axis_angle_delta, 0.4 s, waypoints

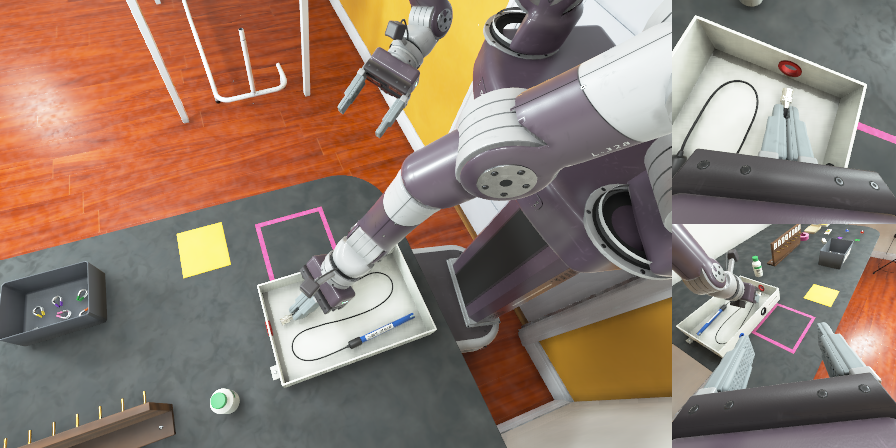R 333 -152 223, 64 62 -46, 73 -68 10, 77. L 488 151 29, 59 25 -77, 39 -92 0, 5. Camera 471 335 722, -10 -47 -88, -99 13 4

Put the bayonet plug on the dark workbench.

right position: 2.7 2.5 -2.3; rotation: -0.47 -0.12 0.87 9.0; gripper: 6.1
left position: -0.3 -0.2 1.2; rotation: 0.18 -0.10 -0.98 13.3; gripper: 0.1
